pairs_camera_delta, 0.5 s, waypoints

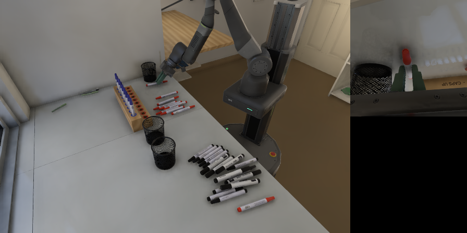R -101 -211 1264, -60 72 34, 32 61 -72, 12. Base. Camera 1503, -4 -76 -65

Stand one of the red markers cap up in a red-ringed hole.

position x=+4 y=-10 z=-52 rotation rx=-10.8 ry=+7.3 rz=+3.4 grip=-12 | base forward=+0 left=+0 turn_left=+0.0
